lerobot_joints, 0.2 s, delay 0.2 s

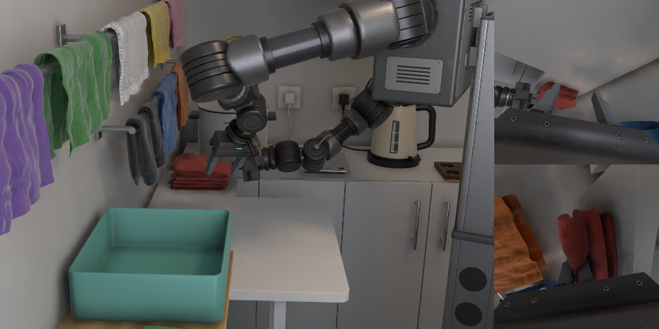R joints 30 18 -78 69 36 -9 -45, 637 -69 56, 91 40 -14, -13 -6 -99, 7. L joints 73 39 -105 118 -39 -46 106, 505 157 126, 50 -28 -82, 62 77 12, 60. Torso joints 904. Base. Camera -232 1596 645, 40 -87 -30, -91 -42 1
{"right_j1.pos": 30.0, "right_j2.pos": 17.9, "right_j3.pos": -78.0, "right_j4.pos": 69.1, "right_j5.pos": 36.2, "right_j6.pos": -8.6, "right_j7.pos": -45.2, "right_grip.pos": 7, "left_j1.pos": 73.3, "left_j2.pos": 39.4, "left_j3.pos": -105.3, "left_j4.pos": 118.5, "left_j5.pos": -39.5, "left_j6.pos": -46.3, "left_j7.pos": 106.3, "left_grip.pos": 54, "t1.pos": 903.5, "forward.pos": 0.0, "left.pos": 0.0, "turn_left.pos": 0.0}

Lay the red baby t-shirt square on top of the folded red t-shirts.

{"right_j1.pos": 29.8, "right_j2.pos": 17.5, "right_j3.pos": -77.9, "right_j4.pos": 68.2, "right_j5.pos": 36.5, "right_j6.pos": -7.9, "right_j7.pos": -45.0, "right_grip.pos": 6, "left_j1.pos": 73.3, "left_j2.pos": 39.4, "left_j3.pos": -105.3, "left_j4.pos": 118.5, "left_j5.pos": -39.5, "left_j6.pos": -46.3, "left_j7.pos": 106.3, "left_grip.pos": 54, "t1.pos": 903.5, "forward.pos": 0.2, "left.pos": 0.0, "turn_left.pos": 0.0}
